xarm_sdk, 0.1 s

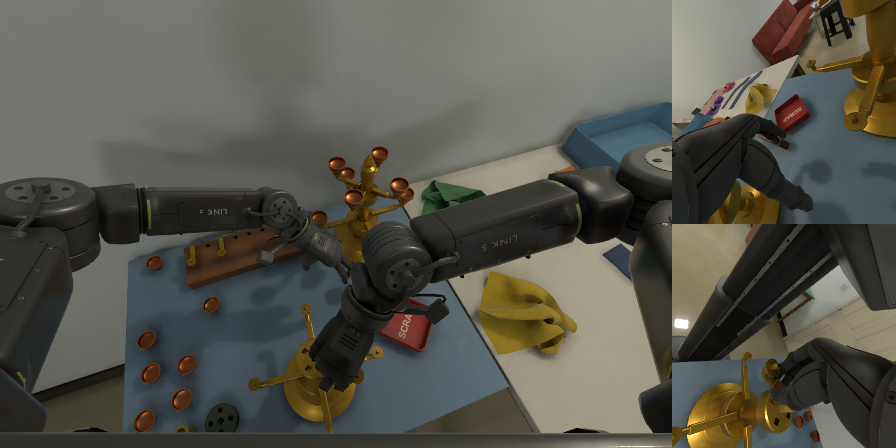R 222 -5 243, 6 15 -99, -87 49 2, 7, tips 12 29 105, 20 49 105, 5 49 106, -8 36 47, -18 35 43. L 433 21 122, 0 0 -100, 26 96 0, 76, tips 13 5 104, 20 -83 105, 5 -84 105, -8 -34 55, -18 -33 50. Base. Head 0 54. Camera 127 0 730, 58 0 -81, 0 -100 0
right.set_servo_cartesian([221.5, -5.0, 242.7, 178.7, 8.9, -119.3])
right.set_gripper_position(79)
right.move_thumb(12.5, 28.9, 104.5)
right.move_index(20.3, 49.1, 105.4)
right.move_middle(4.7, 48.9, 105.6)
right.move_ring(-8.2, 35.8, 46.9)
right.move_little(-18.1, 34.6, 43.0)
left.set_servo_cartesian([433.3, 20.8, 121.5, 179.8, 0.0, 164.7])
left.set_gripper_position(804)
left.move_thumb(12.6, 5.2, 104.4)
left.move_index(20.0, -83.3, 105.2)
left.move_middle(5.2, -83.9, 105.4)
left.move_ring(-8.2, -33.6, 55.3)
left.move_little(-18.3, -33.1, 49.8)
base.move(0.0, 0.0, 0.0)
head.move(0.0, 54.4)

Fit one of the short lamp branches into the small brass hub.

right.set_servo_cartesian([221.3, -4.1, 237.3, 178.7, 8.9, -119.3])
right.set_gripper_position(0)
right.move_thumb(14.4, 41.5, 100.5)
right.move_index(19.0, 43.1, 103.5)
right.move_middle(5.0, 42.8, 103.0)
right.move_ring(-8.3, 35.5, 47.0)
right.move_little(-17.8, 34.6, 43.0)
left.set_servo_cartesian([433.3, 20.9, 121.5, 179.9, 0.0, 164.7])
left.set_gripper_position(810)
left.move_thumb(12.7, 6.0, 104.4)
left.move_middle(5.2, -83.7, 105.4)
left.move_ring(-8.3, -33.5, 55.3)
left.move_little(-17.9, -33.3, 49.3)
head.move(0.2, 54.4)
